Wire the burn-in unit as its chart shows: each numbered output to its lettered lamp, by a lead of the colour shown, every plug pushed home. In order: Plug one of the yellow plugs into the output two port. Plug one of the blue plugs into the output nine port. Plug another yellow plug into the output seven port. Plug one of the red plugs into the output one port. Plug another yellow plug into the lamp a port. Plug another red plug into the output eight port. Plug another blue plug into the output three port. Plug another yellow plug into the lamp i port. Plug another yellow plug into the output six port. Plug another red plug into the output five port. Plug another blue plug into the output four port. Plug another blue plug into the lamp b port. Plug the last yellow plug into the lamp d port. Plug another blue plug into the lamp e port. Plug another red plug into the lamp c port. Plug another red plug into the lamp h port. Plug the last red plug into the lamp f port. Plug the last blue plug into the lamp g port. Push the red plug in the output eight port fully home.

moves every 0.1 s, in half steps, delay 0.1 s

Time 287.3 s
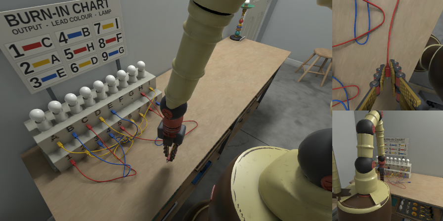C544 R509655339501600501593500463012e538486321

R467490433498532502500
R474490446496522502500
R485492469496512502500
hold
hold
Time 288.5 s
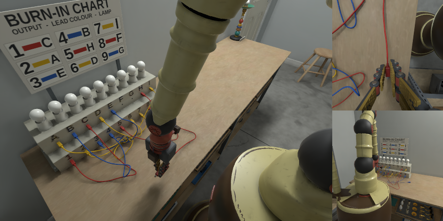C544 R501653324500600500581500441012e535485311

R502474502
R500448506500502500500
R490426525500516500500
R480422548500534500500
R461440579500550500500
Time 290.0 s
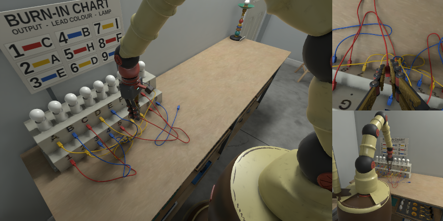C544 R470636382502600499457500410012e531492334

R443520578502542502500
R453522554502522502500
R467518531
R483508513
hold
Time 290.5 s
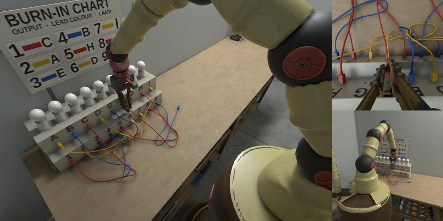C544 R458642399501600499435500424012e522506346

R500496498502500500500
hold
hold
hold
hold
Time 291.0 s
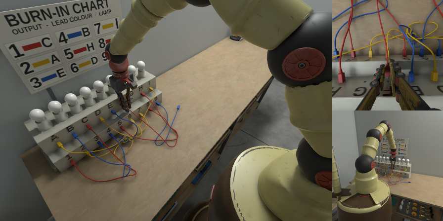C544 R458642399501600500435500424012e521506346

R502494496
hold
hold
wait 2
R500496500
R498496504500502500500
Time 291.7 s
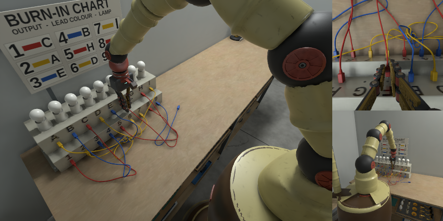C544 R458642398501600500435500424012e522506346

R494496505
R492496505500502502500
R494496505502500502500
R494496505
R491494507502500502500
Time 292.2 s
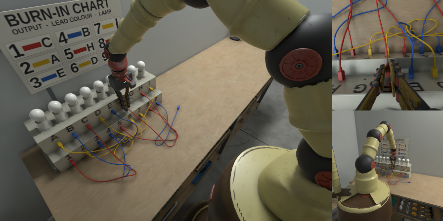C544 R456642400500600500434500424012e521507346

R487494509
R485494511504500504500
R485494513
R485494513
R489492509
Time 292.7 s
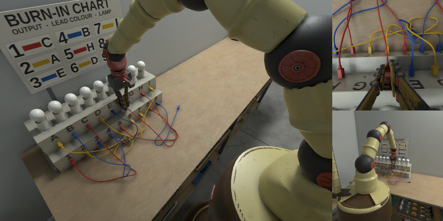C544 R455642401500600500434500424012e520509347

hold
hold
R498496500502500502500
R504498494
R507498493500500500500
